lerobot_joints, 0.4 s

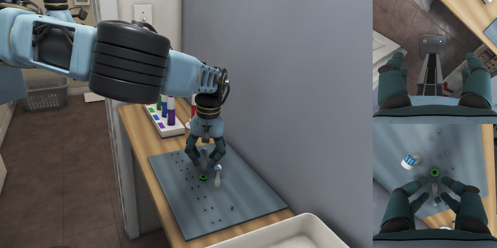R joints 71 97 -92 108 86 -70 -106, 350 -478 64, -1 1 -100, -47 88 1, 22, tips 19 -19 131, 19 19 131, -19 20 131, -19 -20 131. L joints 101 11 -79 115 -74 97 16, 283 -35 278, 0 0 -100, 0 -100 0, 112, tips 19 66 131, 19 -66 131, -19 -66 131, -19 66 131. Torso joints 766. Base. Camera -175 -763 494, 73 48 -48, 56 -83 2
{"right_j1.pos": 71.2, "right_j2.pos": 96.8, "right_j3.pos": -92.2, "right_j4.pos": 108.4, "right_j5.pos": 85.7, "right_j6.pos": -69.7, "right_j7.pos": -105.8, "right_grip.pos": 20, "right_thumb_x.pos": 18.6, "right_thumb_y.pos": -19.2, "right_thumb_z.pos": 131.3, "right_index_x.pos": 18.6, "right_index_y.pos": 19.2, "right_index_z.pos": 131.3, "right_middle_x.pos": -18.6, "right_middle_y.pos": 19.5, "right_middle_z.pos": 131.4, "right_ring_x.pos": -18.6, "right_ring_y.pos": -19.9, "right_ring_z.pos": 131.4, "left_j1.pos": 101.3, "left_j2.pos": 11.5, "left_j3.pos": -78.8, "left_j4.pos": 115.4, "left_j5.pos": -74.1, "left_j6.pos": 97.1, "left_j7.pos": 16.0, "left_grip.pos": 100, "left_thumb_x.pos": 18.6, "left_thumb_y.pos": 66.1, "left_thumb_z.pos": 131.0, "left_index_x.pos": 18.6, "left_index_y.pos": -66.1, "left_index_z.pos": 131.0, "left_middle_x.pos": -18.6, "left_middle_y.pos": -66.1, "left_middle_z.pos": 131.0, "left_ring_x.pos": -18.6, "left_ring_y.pos": 66.1, "left_ring_z.pos": 131.0, "t1.pos": 765.9, "forward.pos": 0.0, "left.pos": 0.0, "turn_left.pos": 0.0}

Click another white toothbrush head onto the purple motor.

{"right_j1.pos": 69.6, "right_j2.pos": 95.4, "right_j3.pos": -93.5, "right_j4.pos": 107.1, "right_j5.pos": 84.7, "right_j6.pos": -66.8, "right_j7.pos": -105.5, "right_grip.pos": 20, "right_thumb_x.pos": 18.6, "right_thumb_y.pos": -19.3, "right_thumb_z.pos": 131.2, "right_index_x.pos": 18.6, "right_index_y.pos": 19.3, "right_index_z.pos": 131.3, "right_middle_x.pos": -18.6, "right_middle_y.pos": 18.8, "right_middle_z.pos": 131.2, "right_ring_x.pos": -18.6, "right_ring_y.pos": -19.1, "right_ring_z.pos": 131.3, "left_j1.pos": 101.3, "left_j2.pos": 11.5, "left_j3.pos": -78.8, "left_j4.pos": 115.4, "left_j5.pos": -74.1, "left_j6.pos": 97.1, "left_j7.pos": 16.0, "left_grip.pos": 100, "left_thumb_x.pos": 18.6, "left_thumb_y.pos": 66.1, "left_thumb_z.pos": 131.0, "left_index_x.pos": 18.6, "left_index_y.pos": -66.1, "left_index_z.pos": 131.0, "left_middle_x.pos": -18.6, "left_middle_y.pos": -66.1, "left_middle_z.pos": 131.0, "left_ring_x.pos": -18.6, "left_ring_y.pos": 66.1, "left_ring_z.pos": 131.0, "t1.pos": 766.0, "forward.pos": 0.1, "left.pos": 0.2, "turn_left.pos": 0.0}
